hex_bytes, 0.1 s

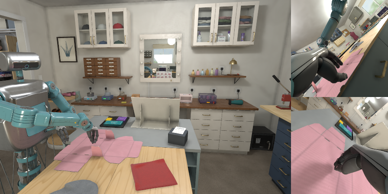R -361 543 1027, 0 100 0, 31 0 95, 0, tips 15 42 124, 22 52 126, 5 51 125. L -557 541 1030, 46 77 -45, -55 64 53, 30, tips 15 -24 125, 21 -69 125, 4 -69 125. Base. Camera 585, 0 22 97, 100 1 0

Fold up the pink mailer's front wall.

7FC803899800800800FFF8008008008008008008008008007FC88488C800800800B08800800800800800800800800800800800800
